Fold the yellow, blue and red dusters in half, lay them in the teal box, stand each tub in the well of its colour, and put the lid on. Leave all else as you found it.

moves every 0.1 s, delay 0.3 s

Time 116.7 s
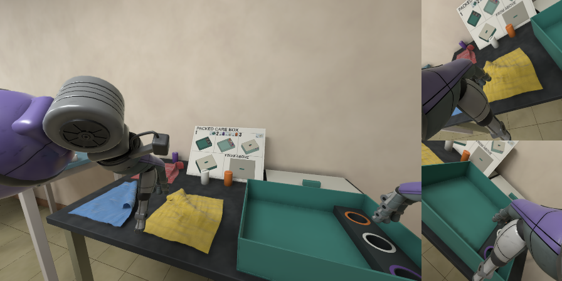C513 R585555301500600500505500600096t515488623i521606624m504606625r487607622e613502208 L469551321500600500495500400096t515512623i521394624m504394625r487393622e399528277 E503513

hold
R500501500 L500501500
Re501497501 Le499498499
R500501500e501494501 Le499496498
Re501491502 Le498494497
Re502490502 Le498493497
Re503487503 L500501500e498491496
R500501500e503486504 Le498490496
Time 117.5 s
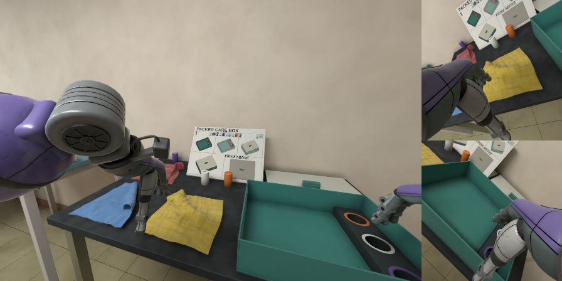C513 R585557302500600500505500600096t515488623i521606624m504606625r487607622e614502208 L469553321500600500495500400096t515512623i521394624m504394625r487393622e398529277 E503513

Re503486504 Le498490496
Re503486504 Le498489496
Re503486505 Le498489496
Re503487505 Le498489496
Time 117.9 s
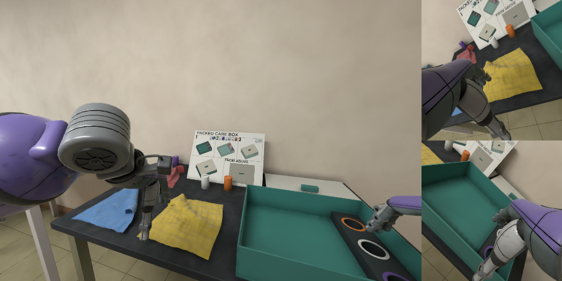C513 R585564304500600500505500600096t515488623i521606624m504606625r487607622e615504211 L469560323500600500495500400096t515512623i521394624m504394625r487393622e398532277 E503513

R500500500e503489505 Le498490497
Re503491504 L500500500e499490497
R500499500e503493503 Le499492497
Re502494503 L500499500e499494498
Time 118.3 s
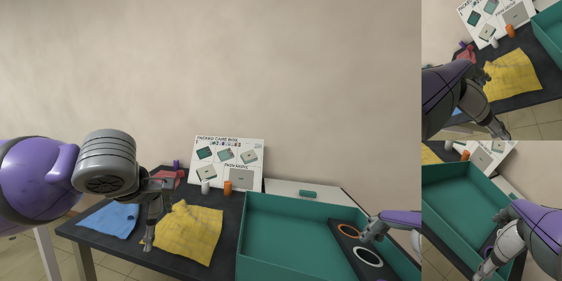C513 R585573305500600500505500600096t515488623i521606624m504606625r487607622e616506215 L469569325500600500495500400096t515512623i521394624m504394625r487393622e397536278 E503513

Le500496499
hold
hold
hold
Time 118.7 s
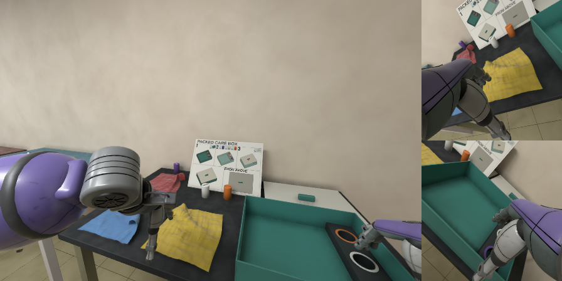C513 R585578307500600500505500600096t515488623i521606624m504606625r487607622e617509218 L469575326500600500495500400096t515512623i521394624m504394625r487393622e397538278 E503513

hold
E500503
E498521
E495551
E492581
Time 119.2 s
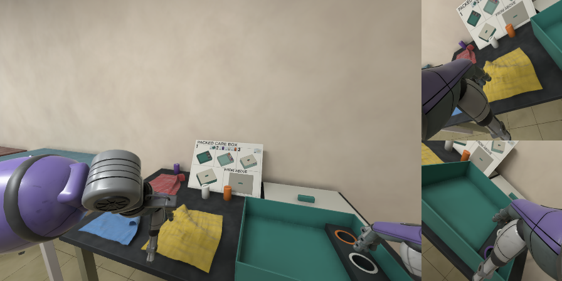C513 R585579307500600500505500600096t515488623i521606624m504606625r487607622e618509218 L469575327500600500495500400096t515512623i521394624m504394625r487393622e397539278 E503513

E491597
E491594
E494569
hold
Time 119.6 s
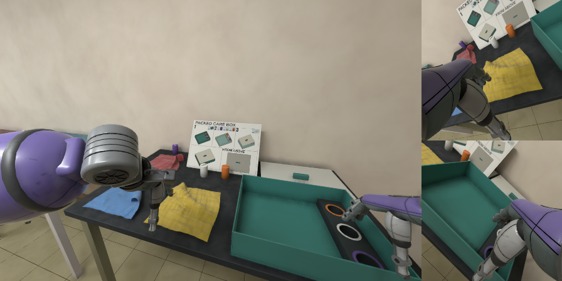C522 R584575308500600500504500600096t515488623i521606624m504606625r487607622e618505220 L468571326500600500497500400096t515512623i521394624m504394625r487393622e396535276 E502522

hold
hold
hold
hold
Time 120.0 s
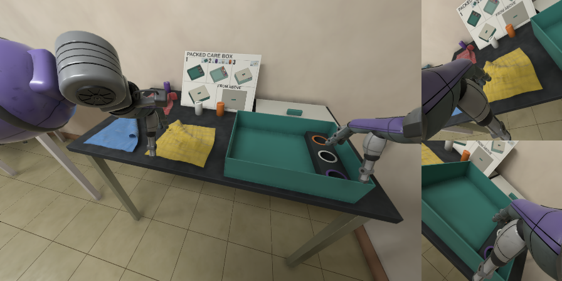C541 R581568313500600500500500600096t515488623i521606624m504606625r487607622e618498226 L465564327500600500500500400096t515512623i521394624m504394625r487393622e394527275 E500541

hold
L498500500m500501500r500501500
L489503498t500494501i500506501m500506500r500506500
L477506496t500489501i500511501m500512500r500512500
L463510495500501500500t500488501i500512501m500512500r500512500
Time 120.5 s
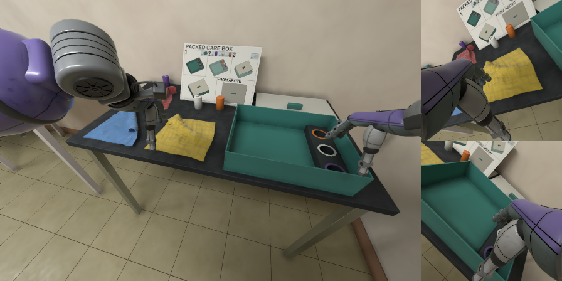C542 R581567313500600500500500600096t515488623i521606624m504606625r487607622e618497227 L465563327500600500500500400096t515512623i521394624m504394625r487393622e394527275 E500542

L454513494t500496501i500502500m500501500r500506500
L449515493500501500500t500483501i500508501m500504500r500505500
L449515492500501500500t500496500i500504500m500504500r500503500
L453513493500501500500t500489500i500506500
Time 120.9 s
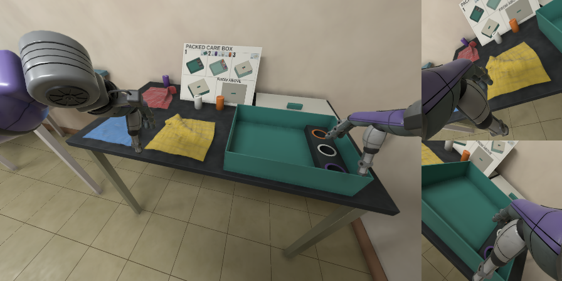C542 R581567313500600500500500600096t515488623i521606624m504606625r487607622e618497227 L456566326500600500499500400082t515502624i521405626m504405625r488404622e388529268 E500542

L458511494500501500500t500506499i500498499
L467509496500501500500t500497500i500502500m500503500
L476507497t500505499i500499500m500501500
L487504498i500499500
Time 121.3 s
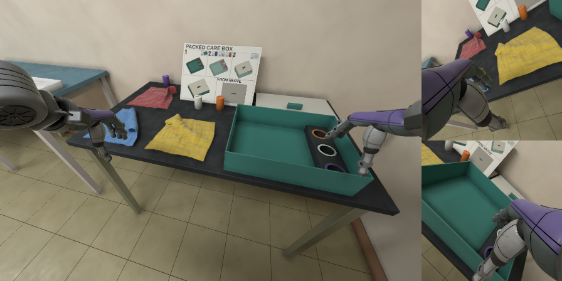C542 R581567313500600500500500600096t515488623i521606624m504606625r487607622e618497227 L432572323500600500497500400066t515491625i521412626m504409625r488409622e377531248 E500542

L496501499m500499500
Lt500502500
hold
hold
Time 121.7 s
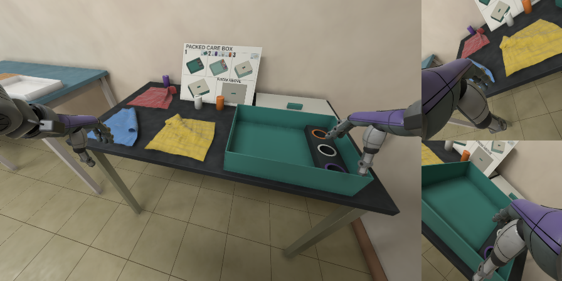C542 R581567313500600500500500600096t515488623i521606624m504606625r487607622e618497227 L424575322500600500497500400070t515495624i521410626m504410625r488409622e375531239 E500542

hold
R502500500500502502500
R504501501501504504500e505510495
R504502502501506506500e508517495
R504504502501507509500e509522494
R504505503500508511500e509525495
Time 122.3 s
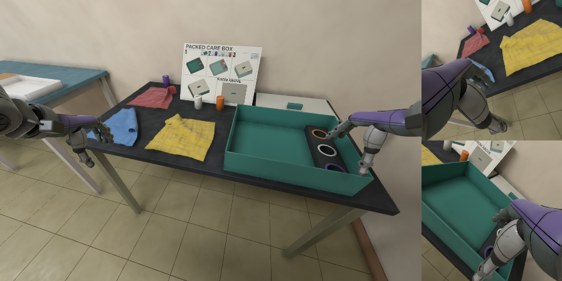C542 R582567313498600500502500600096t515488623i521606624m504606625r487607622e618497226 L424575322500600500497500400072t515497624i521410626m504410625r488409622e375531239 E500542

R502507504500510513500e510532496
R498509506500510514500e509536500
R493511508499509516500e508540503
R486512511498508517500e506543509
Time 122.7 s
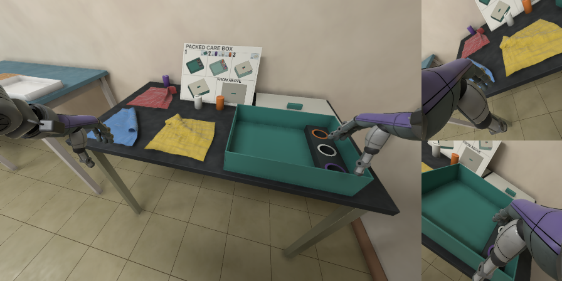C542 R583569315484599502513500599096t515488623i521606624m504606625r487607622e622506224 L424575322500600500497500400072t515497624i521410626m504410625r488409622e375531239 E500542

R477512514498507519500e503546516
R468512516497505519500e500546522 Le499498500
R459510518496502518500e494544531
R447505521495499517500e489540540
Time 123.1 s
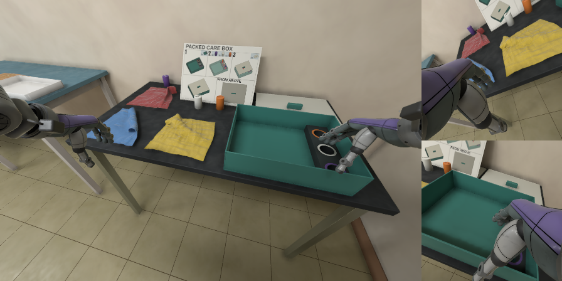C542 R577573319461592504525507596096t515488623i521606624m504606625r487607622e625523225 L423575322500600500497500400072t515497624i521410626m504410625r488409622e374531239 E500542

R438502520494497515500e484535546
R430496518494494513500e477528553
R423491515494491510500e471517559
R420486510494490505500e467505560
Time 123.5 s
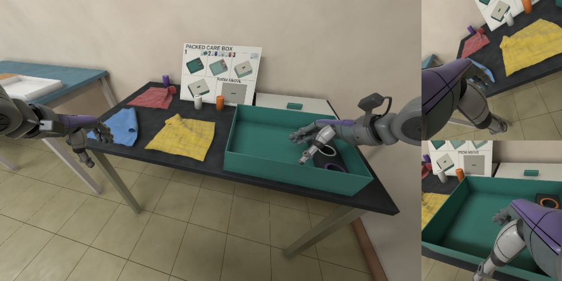C542 R560576325441580500525519595096t515488623i521606624m504606625r487607622e623542238 L423575322500600500497500400072t515497624i521410626m504410625r488409622e374531239 E500542

R420483504495489501500e461496560
R419481498497488497500e456486558
R423482492498488493500e453476553
R430483488500489490500e450466547
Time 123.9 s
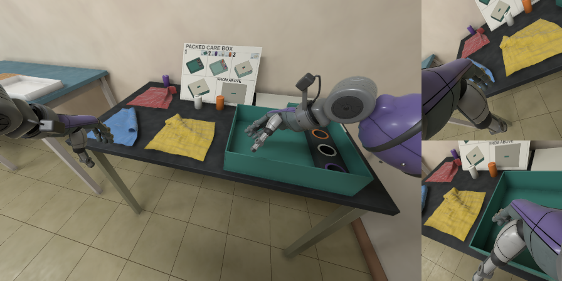C542 R524572331431570482508532595096t515488623i521606624m504606625r487607622e611550262 L423575322500600500497500400072t515497624i521410626m504410625r488409622e374531239 E500542

R438486485502491487500e449462539
R446488484504493485500e449458531
R454491485506494483500e451454522
R463493486508496482500e451455515
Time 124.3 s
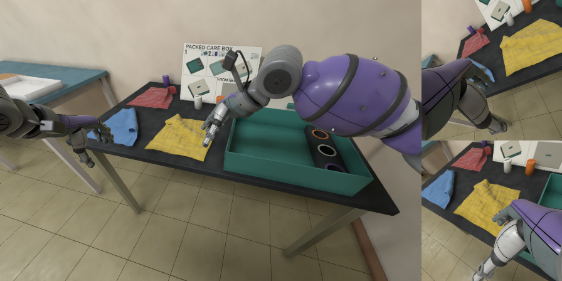C542 R493565327444577470496534594096t515488623i521606624m504606625r487607622e591540285 L424575322500600500497500400072t515497624i521410626m504410625r488409622e375531239 E500542

R471495488510498483500e456457507
R477496491510499483500e456459502
R483496494510500484500e460464498
R488497497510501486500e466470495
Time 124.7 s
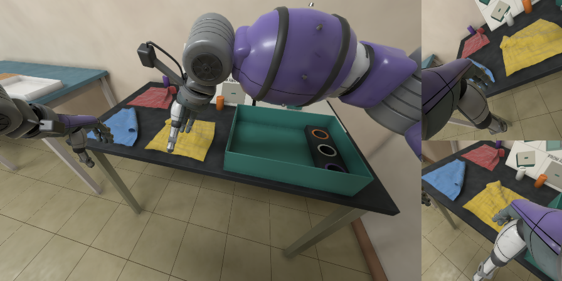C542 R475562321467591474496526597096t515488623i521606624m504606625r487607622e569521296 L424575322500600500497500400072t515497624i521410626m504410625r488409622e375531239 E500542

R492497499510501489500e471474493
R495497500509501490500e475475491
R496497500508501492500e480481492
R498497500506501494500e485488494
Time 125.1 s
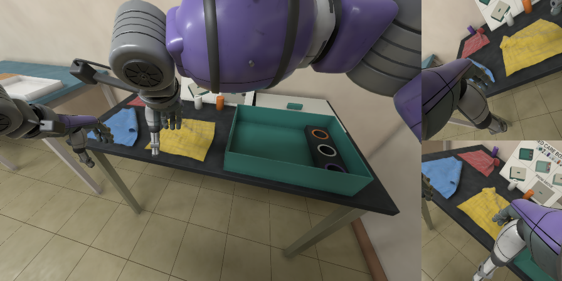C542 R470561320489599489501511599096t515488623i521606624m504606625r487607622e552506295 L424575322500600500497500400072t515497624i521410626m504410625r488409622e375531239 E500542

R499498500504501497500
R500499501
R500500500500500499500
hold
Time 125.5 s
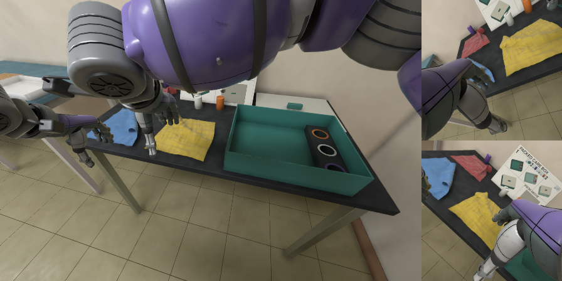C542 R469560320499600499503501600096t515488623i521606624m504606625r487607622e543498292 L424575322500600500497500400072t515497624i521410626m504410625r488409622e375531239 E500542

hold
hold
B505503494
B517508480
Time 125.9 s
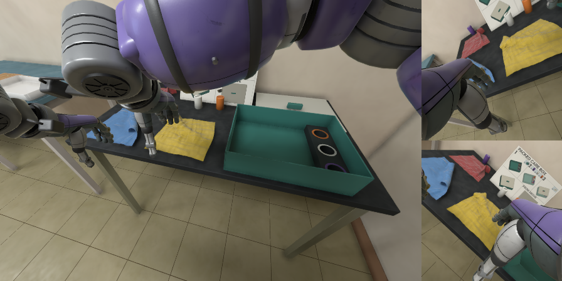C542 R469559320501600500504500600096t515488623i521606624m504606625r487607622e542497292 L424574322500600500497500400072t515497624i521410626m504410625r488409622e375531239 E500542

B531515462
B543520449
B550523442
B550523442
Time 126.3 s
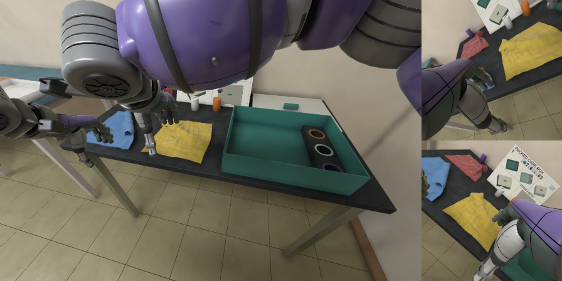C542 R469559320500600501503499600096t515488623i521606624m504606625r487607622e542497293 L423574322500600501497501400072t515497624i521410626m504410625r488409622e374531240 E500542

B543520449
B531515463
B517508479
hold
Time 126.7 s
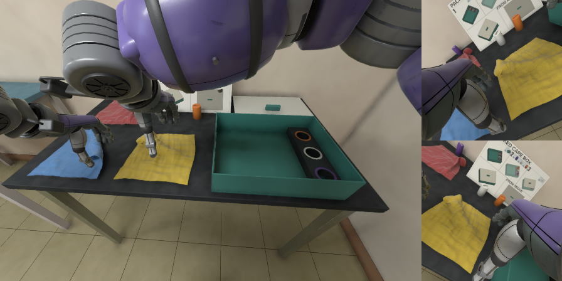C542 R469560320500600500504500600096t515488623i521606624m504606625r487607622e542497290 L424575321500600500497500400072t515497624i521410626m504410625r488409622e375531233 E500542

hold
hold
hold
hold
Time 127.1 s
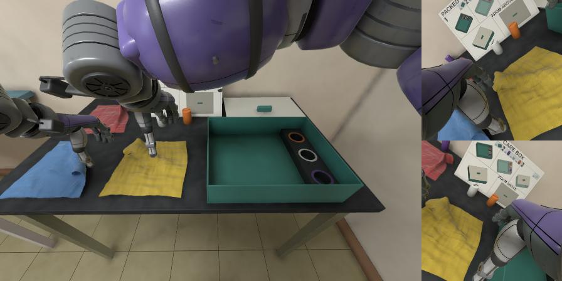C542 R469560320500600500504500600096t515488623i521606624m504606625r487607622e543497291 L424575321500600500497500400072t515497624i521410626m504410625r488409622e375531238 E500542

hold
hold
R500509502502500500500t500503501i500497501m500497500r500497500 L500505502502500498500
R499521505503500500500t500508501i500492501m500491500r500491500 L501512506503501496500
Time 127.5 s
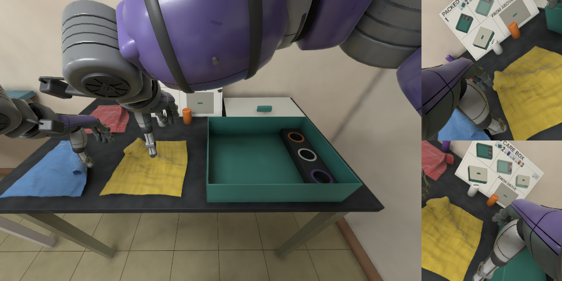C542 R469559320500600500504500600096t515488623i521606624m504606625r487607622e542497292 L424575322500600500497500400072t515497624i521410626m504410625r488409622e375531238 E500542

R498533508505500500500t500512501i500489501m500488500r500488500 L501519509505501493500
R498540511507501500500t500512500i500489500m500488500r500488500 L501523511507502491500
R498546512508501500500t500509501i500496501m500498500r500495500e491535511 L500525512508502490500
R497548512508501500500t500501500i500499500m500499500e494549513 L501527513508502489500
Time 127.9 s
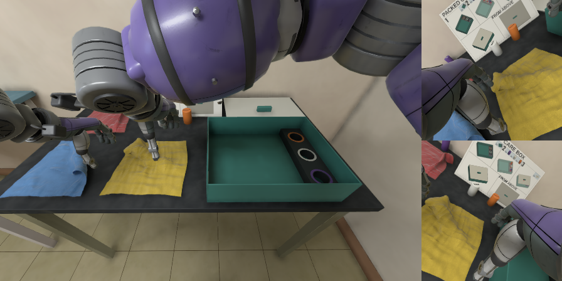C542 R468565322500600503504497600091t515494624i521599626m504600625r488600622e542499293 L424578323504600503496503400072t515497624i521410626m504410625r488409622e374531238 E500542

R498548511508501500500t500505500i500498500m500498500r500499500e497559511 L502529512507501490500e499504499
R499546509507500500500t501518499i500490500m500493500e499561507 L501531509506501492500e501507503
R499540505504500500500t500500499i500499500m500497500e502554503 L501529506504501495500
R499533502502500500500t500494500r500499500e502546499 L500528503
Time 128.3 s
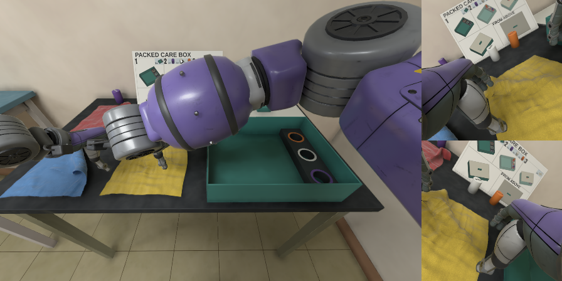C542 R467585327501599514505486599075t515503625i521592626m504594625r488593622e538514297 L425589329519597513495515401072t515497624i521410626m504410625r488409622e374534236 E500542

R500525501i500504499e502536497 L500523501501500499500
R501518501m500501500 L500517501
R501511501 L500510500
R500503500 L500503500
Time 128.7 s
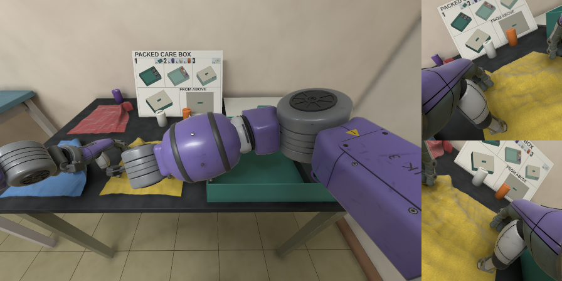C542 R467601329501598519505481598069t515506625i521590626m504590625r488591622e538537299 L426601332525595518495520402072t515497624i521410626m504410625r488409622e375537238 E500542

hold
hold
R504502493 L504503493
R508502485 L507503485
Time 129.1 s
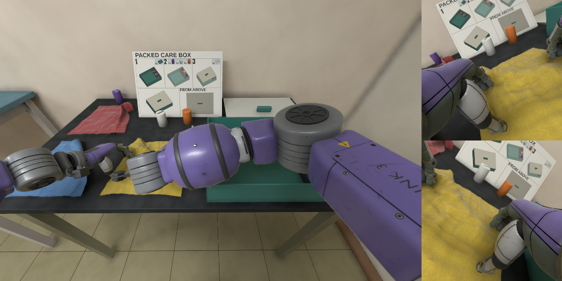C542 R467604330501598519505481598072t515504625i521590625m504590625r488591622e539543298 L426604332526595518495520402072t515496624i521410626m504410625r488409622e375538239 E500542

R510502480t499497499 L510503480
R511502477t497494499 L511502477t503507500
R511502477t497493499e506500501 L512502477t503510500
R512502477t496492499e506498501 L511502477t503511500
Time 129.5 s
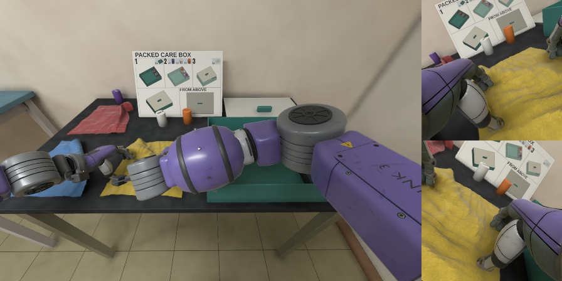C542 R469604326501598519505481598067t517508625i521590625m504590625r488591622e540543298 L427604328526595518495520402065t513490624i521410626m504410625r488409622e375538237 E500542

R511502478500500499500t496491499 L511502478t503512499
R511501478t496490499 L511502478t503513499
R510497480t496491499 L510498480t503513499
R509490484 L508491483t503512499
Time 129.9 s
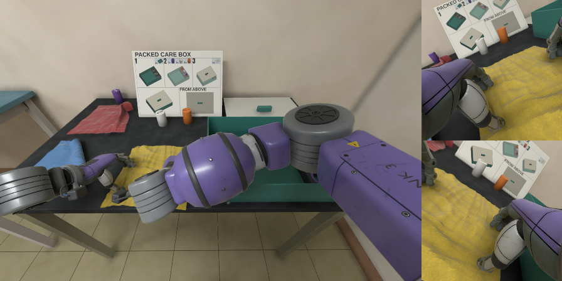C542 R473604317500598520505480598068t516507624i521590625m504590625r488591622e543543298 L432604319526595518495520402067t514491625i521410626m504410625r488409622e374536232 E500542

R505475490499500500500t499498500 L504475490499500502500
R501462495497500500500t502503501e504478503 L499461495497499505500t499496500
R500458496493499500500t502505501e504475502 L497457495494498509500t498493501
R501461494491499500500e507470502 L497461493491498511500t498493501
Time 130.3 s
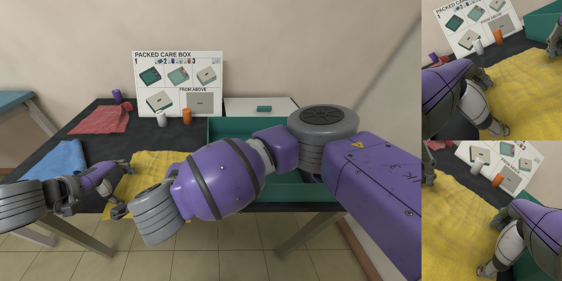C542 R477601309501598520505480598077t513498623i521590625m504590625r488591622e545543298 L436601311525595518495520402079t517504624i521410626m504410625r488409622e373534228 E500542

R501465494490499500500e504463500 L497465492490499512500
R500470494491499500500t501501500e505461499 L497471493492499511500
R500476496493499500500e504472498 L498477494494499509500
R500482497495500500500 L499482496495499507500
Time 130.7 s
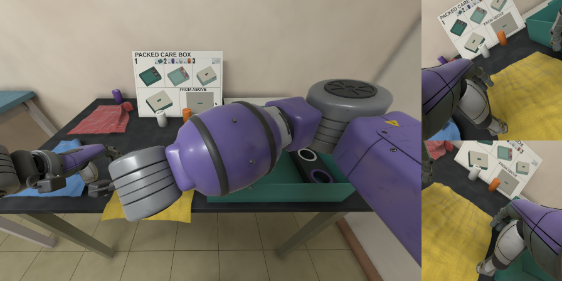C542 R477584307500600510504490599073t514503624i521590625m504590625r488591622e548533299 L434584309512599509496510401073t515498625i521410626m504410625r488409622e373531226 E500542

R500491499 L499490498
R500497500499500500500
L499500500499500500500
hold
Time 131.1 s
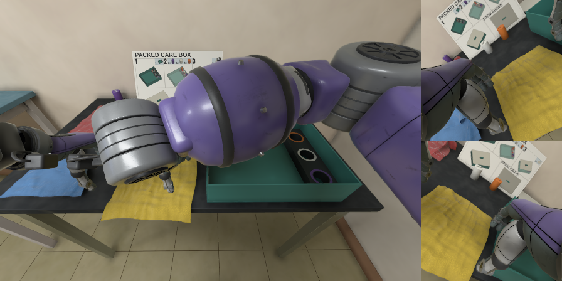C542 R477575305500600501504499600072t515503624i521590625m504590625r488591622e549521299 L433575306500600501496501400072t515497625i521410626m504410625r488409622e373531232 E500542

hold
R500509506 L501509506
R501518512 L502518513
R502529520 L502529521
